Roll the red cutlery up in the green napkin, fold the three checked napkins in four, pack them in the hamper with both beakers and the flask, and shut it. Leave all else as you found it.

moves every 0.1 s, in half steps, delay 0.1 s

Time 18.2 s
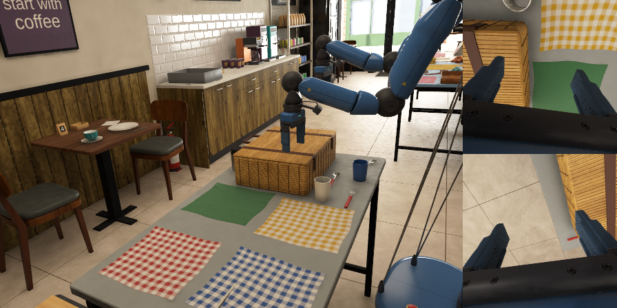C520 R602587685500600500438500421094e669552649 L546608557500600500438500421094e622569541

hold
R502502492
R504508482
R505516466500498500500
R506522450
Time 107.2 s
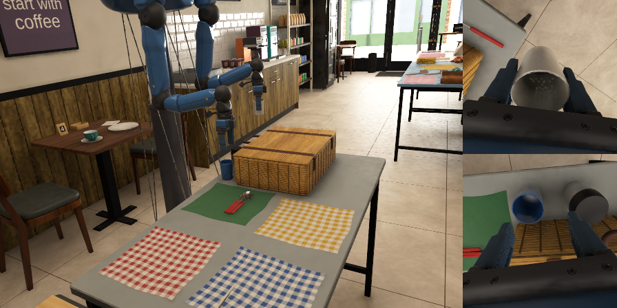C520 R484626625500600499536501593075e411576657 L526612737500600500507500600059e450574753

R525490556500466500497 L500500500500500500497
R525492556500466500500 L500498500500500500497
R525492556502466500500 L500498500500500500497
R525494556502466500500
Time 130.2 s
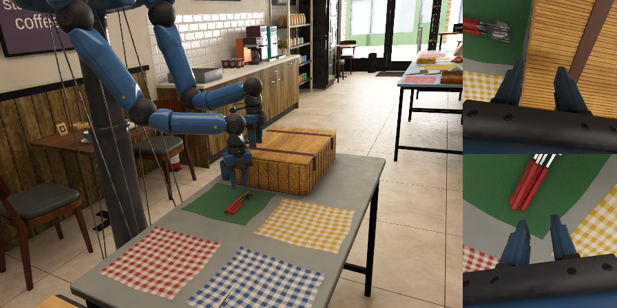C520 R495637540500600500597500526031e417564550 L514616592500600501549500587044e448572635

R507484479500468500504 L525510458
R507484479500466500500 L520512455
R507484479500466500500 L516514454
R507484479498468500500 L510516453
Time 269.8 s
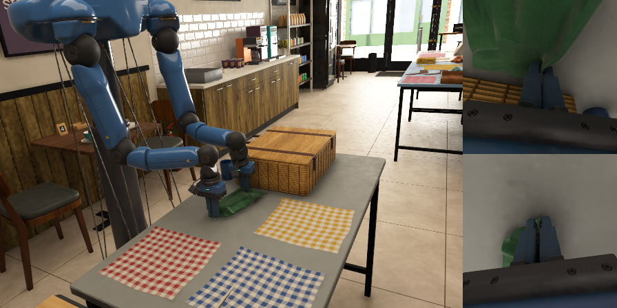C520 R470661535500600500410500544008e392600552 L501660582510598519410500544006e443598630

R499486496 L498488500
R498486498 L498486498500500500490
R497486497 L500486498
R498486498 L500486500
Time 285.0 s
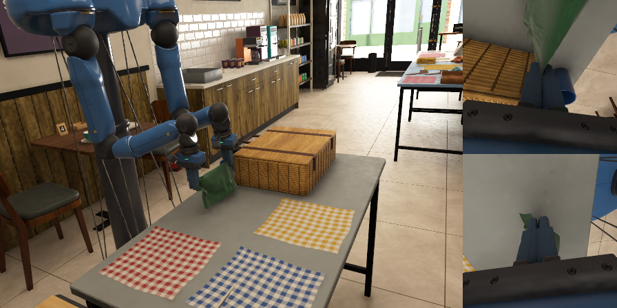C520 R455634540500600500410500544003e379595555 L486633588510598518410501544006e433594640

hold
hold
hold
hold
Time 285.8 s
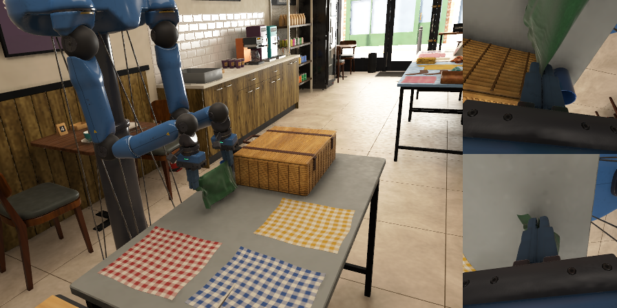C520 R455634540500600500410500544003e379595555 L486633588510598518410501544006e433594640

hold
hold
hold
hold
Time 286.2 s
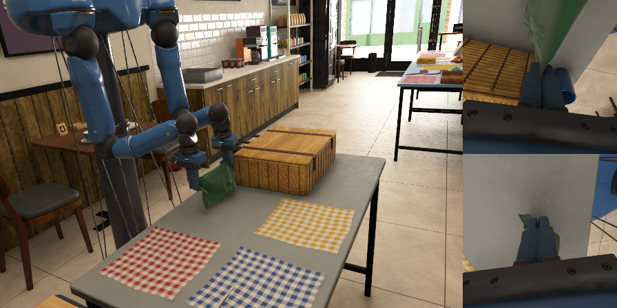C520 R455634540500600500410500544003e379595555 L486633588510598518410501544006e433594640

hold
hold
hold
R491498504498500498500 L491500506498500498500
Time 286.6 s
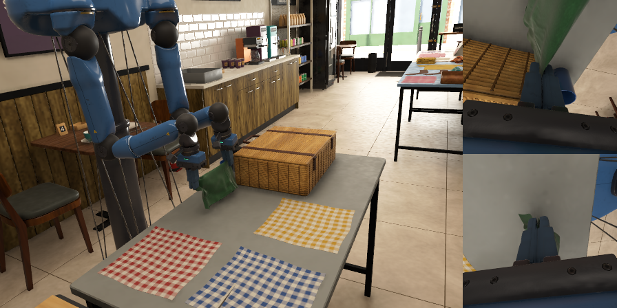C520 R455634540500600500410500544003e379595555 L486633588510598518410501544006e433594640

R481498510497500495500 L481500510497500495500
R474498515495500493500 L474498515497500493500
R472498517496502491500 L472498517496500491500
R472500515496502491500 L472500517496500491500
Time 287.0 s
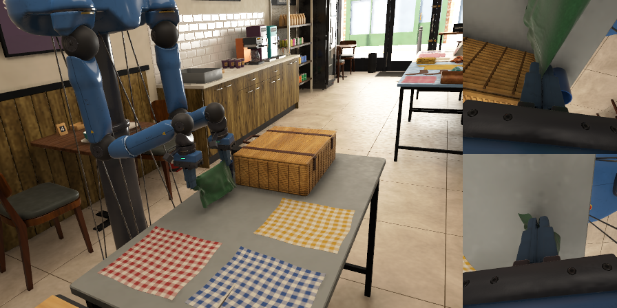C520 R452634541503600498410503544003e374595556 L482633590513598517410504544006e430595644

R472500515495500493500 L472500515495500493500
R472500515495500493500 L472500515495500493500
R474500515496500491500 L472500515495500493500
R472498515496500491500 L472500515497500493500
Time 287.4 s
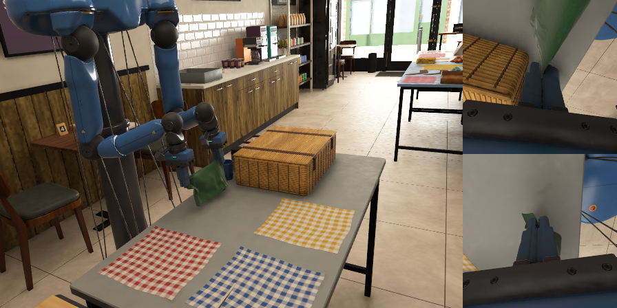C520 R445634545509599495411511544003e363595557 L476633594519597513411512543006e424595652

R472498515495498493500 L472500515496500491500
R472500515495500493500 L472500517496500491500
R472500515496500491500 L472498517495500493500
R472498515496500491500 L472498515495500493500
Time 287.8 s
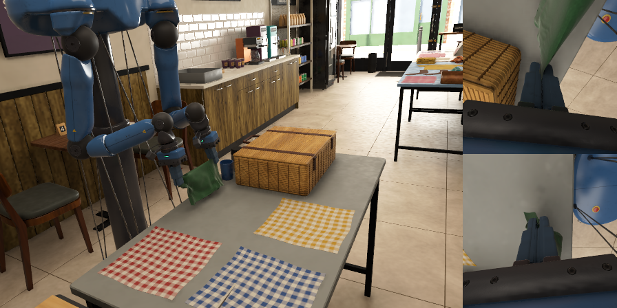C520 R439634549516598490412518544003e350592556 L469633598526596510412519543006e419594663

R474498515497500493500 L474500515495500493500
R477500513497500493500 L477500513497500493500
R481500512497500495500 L481500510497500495500
R489500506 L491500506
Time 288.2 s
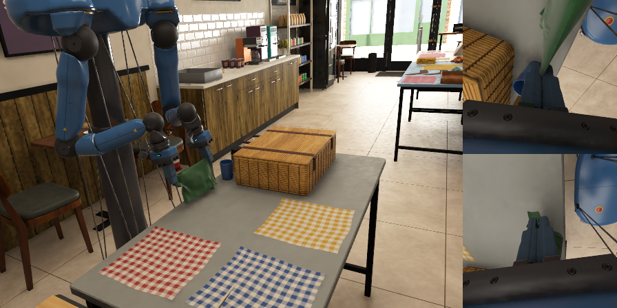C520 R433634552521597488413524543003e341590553 L464633601531595507413525542006e418593671

hold
R500500500500500498500 L500500500
hold
hold
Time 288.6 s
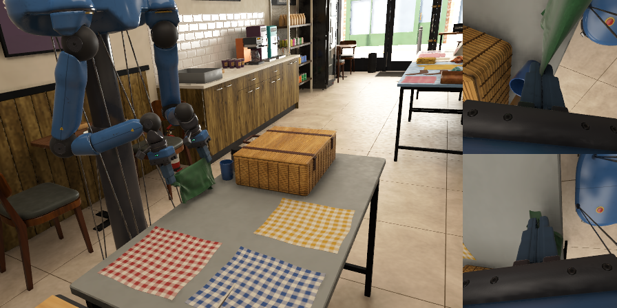C520 R432634552522597488413526543003e340589553 L463633601532595506413526542006e418593671

hold
hold
hold
hold
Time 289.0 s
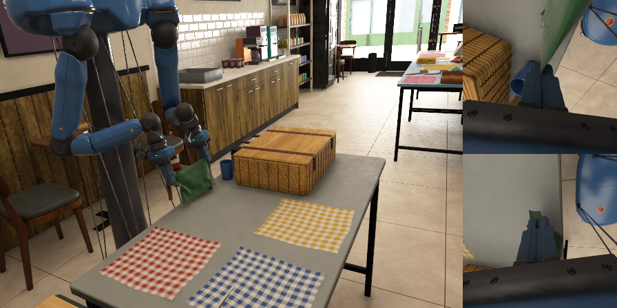C520 R432634552523597488413526543003e340589553 L463633601532595506413526542006e418593671

hold
hold
R500496500 L500494500
R500482500e502486500 L500482500e500484500
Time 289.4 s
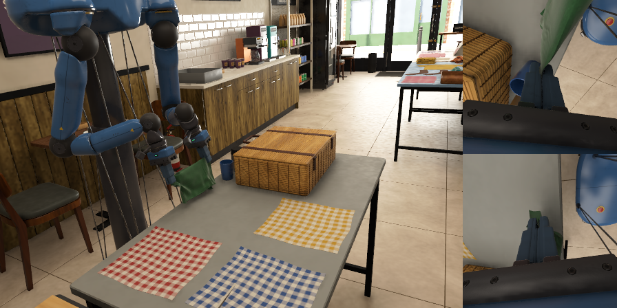C520 R432634552522597488413526543003e340589553 L463633601532595506413526542006e418593671

R500466500e502468500 L500468500e500466500
R500460500e502458500 L500462500e500458502
R500466500e500462500 L500466500e500462502
R500478500e500476500 L500476500e500474502
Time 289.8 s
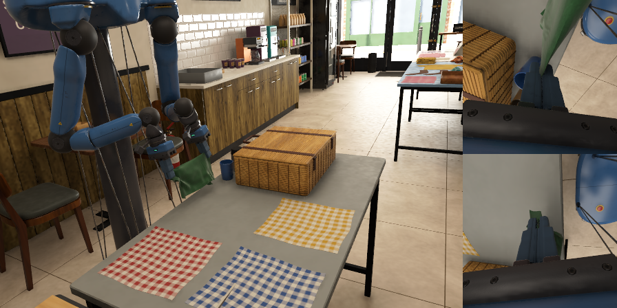C520 R432627552522597488413526543003e341584553 L463627601532595506413526542006e418587671

hold
hold
hold
hold
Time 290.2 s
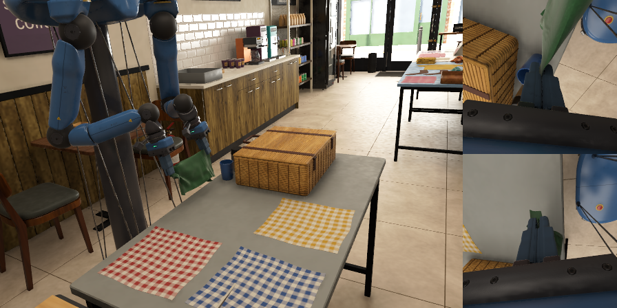C520 R432625552522597488413526543003e341580553 L463624601532595506413526542006e418584671

hold
hold
hold
hold
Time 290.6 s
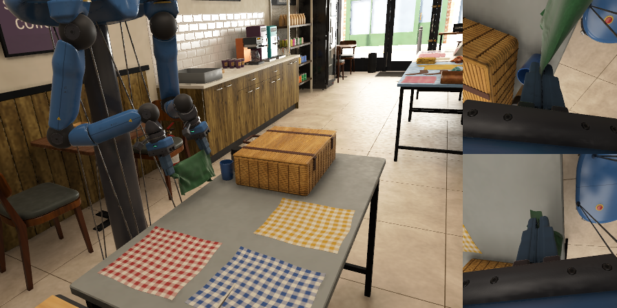C520 R432625552522597488413526543003e341580553 L463624601532595506413526542006e418584671

hold
hold
hold
hold
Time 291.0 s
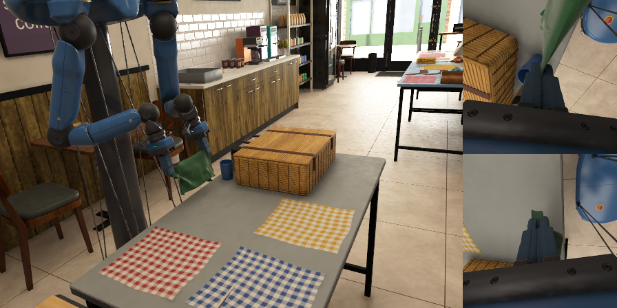C520 R432625552522597488413526543003e341580553 L463624601532595506413526542006e418584671

hold
hold
hold
hold
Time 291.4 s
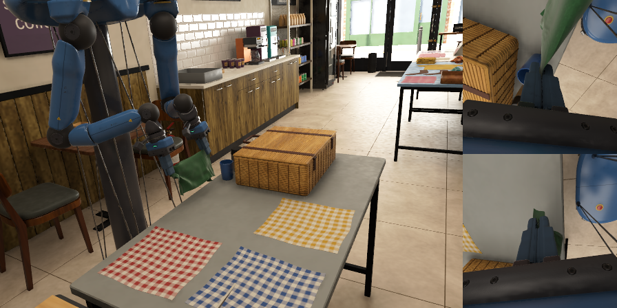C520 R432625552522597488413526543003e341580553 L463624601532595506413526542006e418584671

hold
hold
hold
hold
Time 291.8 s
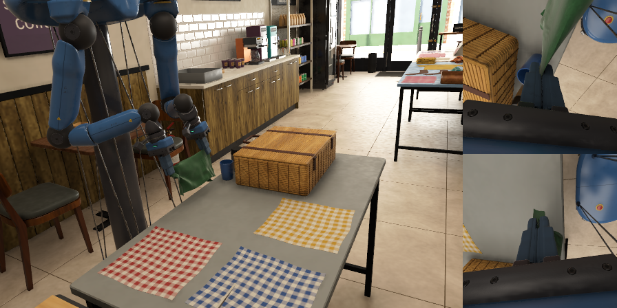C520 R432625552522597488413526543003e341580553 L463624601532595506413526542006e418584671

hold
hold
hold
hold
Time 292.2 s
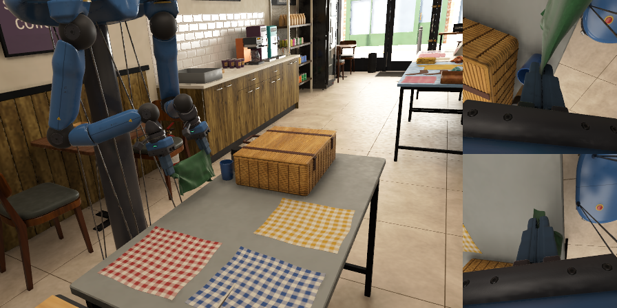C520 R432625552522597488413526543003e341580553 L463624601532595506413526542006e418584671

hold
hold
hold
hold
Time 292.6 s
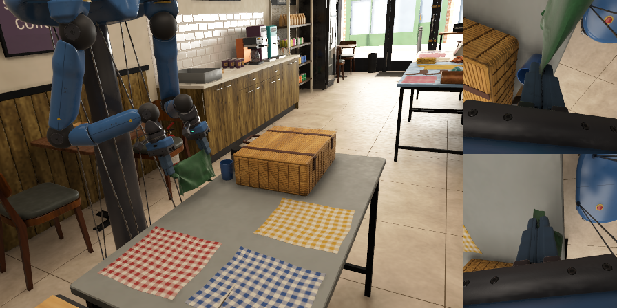C520 R432625552522597488413526543003e341580553 L463624601532595506413526542006e418584671

hold
hold
R500510498 L500510500
R502522498 L502522498
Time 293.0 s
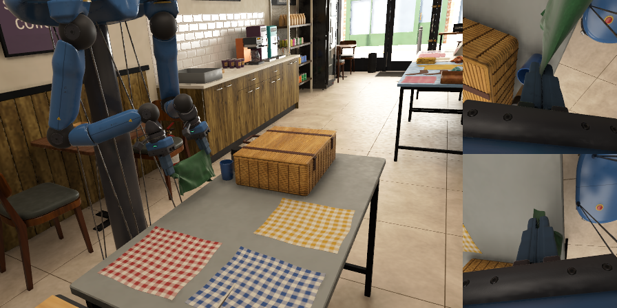C520 R432625552522597488413526543003e341580553 L463624601532595506413526542006e418584671

R505528497 L505530497
R507530495 L507530495
R509528496500500502500 L509528496
R511526494502500502500 L511528494502500502500
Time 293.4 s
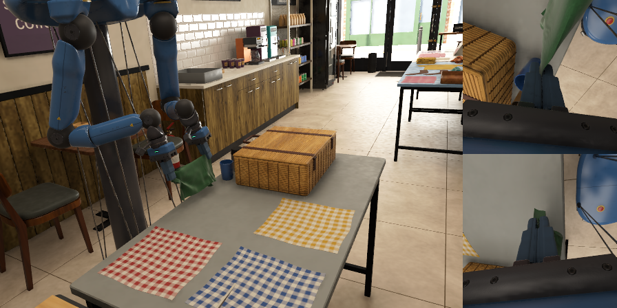C520 R433631551522597488413526543003e341580554 L464630600532595506413526542006e418584671

R516524493502500502500 L516526493503500505500
R516522491503500505500 L516522491503500505500
R517522489503500505500 L517520489501500504500
R517520489503500505500 L519520490503500505500
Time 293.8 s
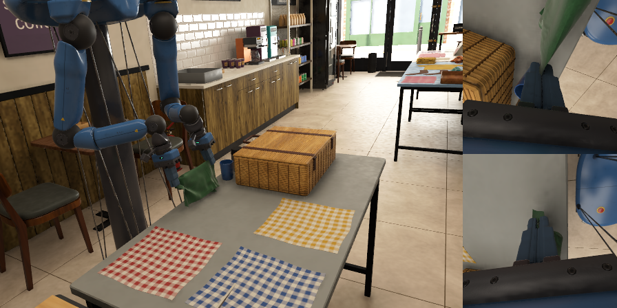C520 R436636550519597489413522543003e345582555 L467636599529595508412523543006e418585667

R516520491503500505500 L518518492503500505500
R516520491503500505500 L516518491503500505500
R516518491503500505500 L517518489503500505500
R519518490503500507500 L516520491503500505500
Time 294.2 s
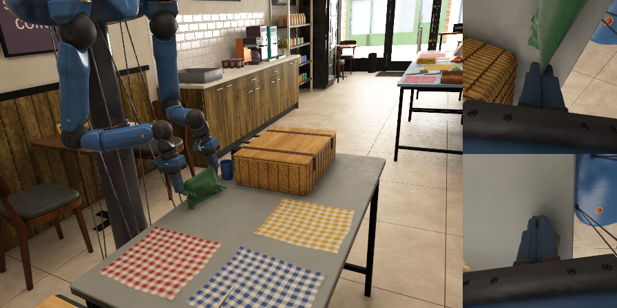C520 R440641548516598492412518543003e351584557 L471641597525596510412519543006e419586662

R519520490 L518520492501500504500
R516520491501500504500 L518520492503500507500
R516520491503500505500 L519518490503500507500
R516520491503500505500 L517520489503500505500
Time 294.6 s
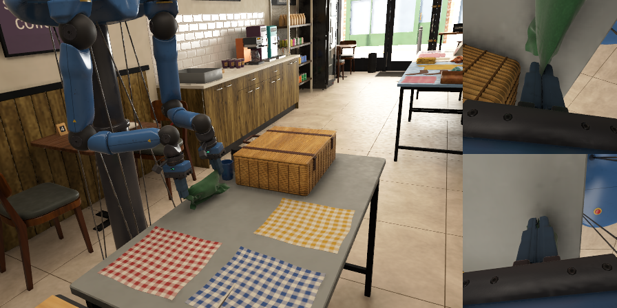C520 R444646546512599493411514544003e358585557 L475645595521597512411514543006e422586656

R519520490503500505500 L517520489503500505500
R519520490503500505500 L518520492503500505500
R516518491503500507500 L518518492503502505500
R516518491503500507500 L516518491501502504500
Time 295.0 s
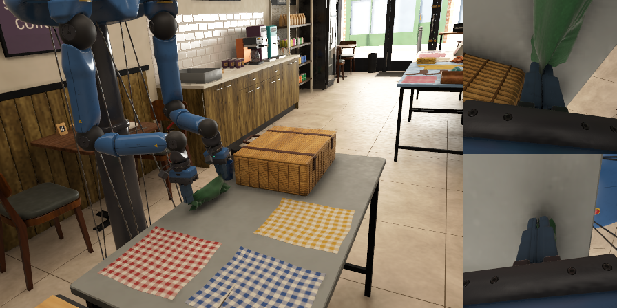C520 R449651543507600496411508544003e366586557 L479650592517597515410509544006e426586649

R516520491503500505500 L516520491501500504500
R519520490503500505500 L519520490503500505500
R519520490503500505500 L517520489503500505500
R516520491503500505500 L517518489503500505500
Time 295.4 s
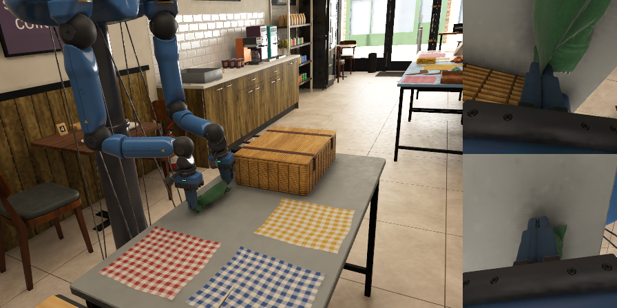C520 R452655541503600498410504544003e372586556 L483654590514598517410505544006e429586645

R514516491501500504500 L516516491503500505500
R512512492501500504500 L513514495501500504500
R507508497 L507508497
hold
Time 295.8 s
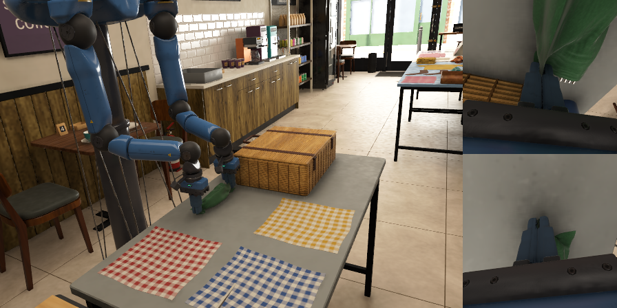C520 R455659539500600500410500544003e378586555 L486658588510598518410501544006e433586640

hold
hold
hold
hold
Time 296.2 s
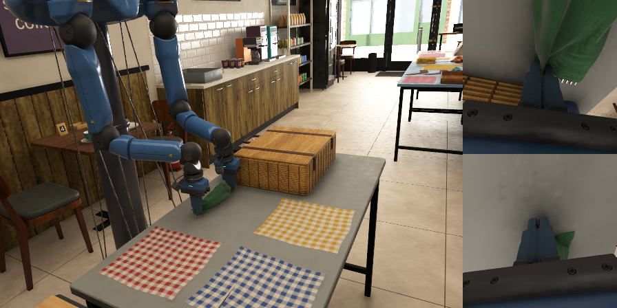C520 R455659539500600500410500544003e379586555 L486658588510598518410501544006e433586640

hold
hold
hold
hold
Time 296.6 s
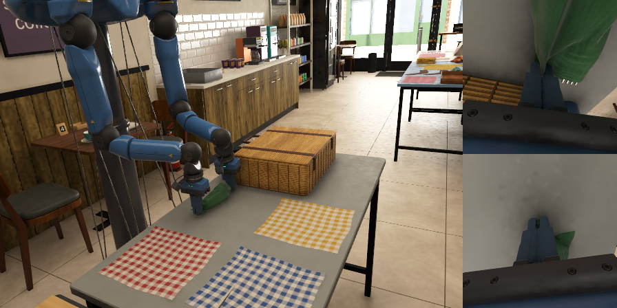C520 R456659539500600500410500544003e379586555 L486659588510598518410501544006e433586640

hold
hold
hold
hold
